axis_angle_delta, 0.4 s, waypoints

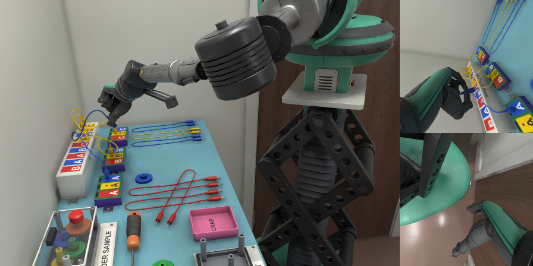R -21 -270 450, -68 -6 -73, 73 -6 -68, 96, tips 15 -12 123, 21 106 124, 4 106 125, -13 107 122, -28 104 102. L 491 315 971, 53 28 -80, -57 81 -10, 1, tips 18 -35 106, 19 -56 108, 6 -45 63, -10 -43 56, -22 -42 51. Base. Camera -103 953 1319, 40 -81 -42, -90 -43 -3

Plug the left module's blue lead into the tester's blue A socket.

right position: 0.0 0.0 0.0; thumb: 0.0 0.0 0.0; index: 0.0 0.0 0.0; middle: 0.0 0.0 0.0; ring: 0.0 0.0 0.0
left position: 7.3 7.7 -1.7; rotation: 0.60 -0.79 -0.13 21.7; gripper: 0.0; thumb: 0.1 -0.9 -0.4; index: 0.1 0.8 -0.4; middle: 0.0 0.0 0.0; ring: 0.1 0.0 0.1; little: 0.1 0.0 0.1
base: 0.0 0.0 0.0
